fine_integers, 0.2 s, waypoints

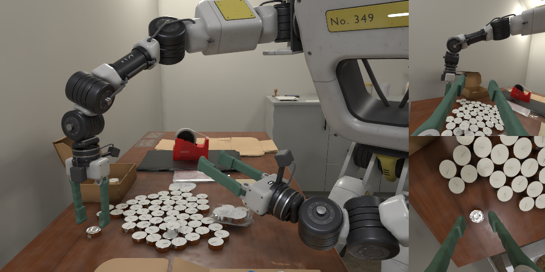R 694 -414 46, 0 0 -100, -50 87 0, 54. L 510 -150 219, 11 -96 26, -99 -13 -3, 54. Camera 972 341 439, -64 -73 -23, -75 66 -1
69366,-41385,4593,-8053,30320,26,5376,51035,-14998,21948,10783,-9892,14446,5376

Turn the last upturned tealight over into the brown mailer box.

69441,-41449,3093,-8051,30307,2,5376,51039,-14966,21958,10790,-9899,14446,5376
